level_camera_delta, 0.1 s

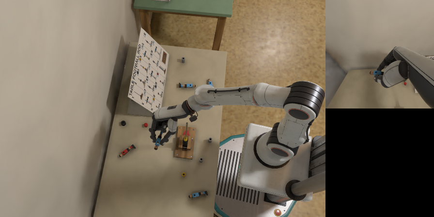R -72 1377 385, -27 72 -64, -93 -3 36, 2, tips 21 50 176, 23 83 178, 10 64 89, -15 61 79, -31 59 72. Base. Camera 1759, -4 93 36, 100 4 0

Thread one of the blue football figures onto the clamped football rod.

R546478539500491498498t502516495i503483494m500500500r500500500l501500500 B500500500
